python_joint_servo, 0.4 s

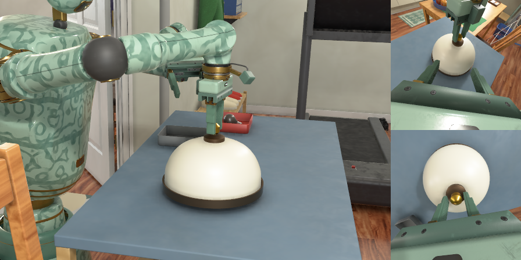R joints 121 29 -98 83 -112 113 28, 574 -158 170, -1 0 -100, -22 -98 0, 36. L joints 86 33 -57 125 -136 81 3, 491 -10 219, 39 -70 -59, -87 -49 0, 75. Torso joints 220. Base. Camera 732 -1356 526, -16 94 -29, 98 17 2
right.servo_j([2.105, 0.515, -1.705, 1.449, -1.963, 1.980, 0.489])
right.gripper.move(0.036)
left.servo_j([1.495, 0.573, -0.988, 2.186, -2.374, 1.421, 0.051])
left.gripper.move(0.075)
torso.move(0.220)
base.move(0.000, 0.000, 0.000)

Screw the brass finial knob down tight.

right.servo_j([2.143, 0.509, -1.762, 1.446, -1.904, 1.939, -0.143])
